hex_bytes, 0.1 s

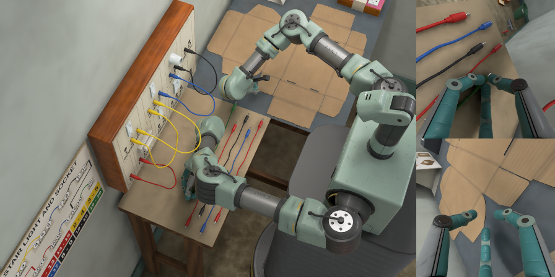R 148 1611 1164, 29 70 66, -28 72 -64, 36, tips 0 -26 146, 23 13 147, -22 13 146. L -64 1643 714, -28 69 -66, -28 -72 -63, 7, tips 0 14 147, 10 -4 144, -9 -5 144. Base. Camera 1660, 0 87 49, 100 0 0

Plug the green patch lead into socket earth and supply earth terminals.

800800800800800800BEE8008008008008008008008008007EA8257CD8287A5820FFF800800800800800800800800800800800800
